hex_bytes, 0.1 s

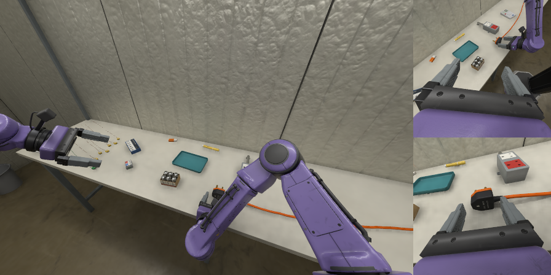R 43 571 336, 30 38 88, 95 0 -32, 78. L -353 302 349, 78 54 31, 23 20 -95, 94. Base. Camera 611, 0 58 81, 100 0 0

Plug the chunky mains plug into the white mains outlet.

8057FA82B8008008002B9800800800800800800000800800800
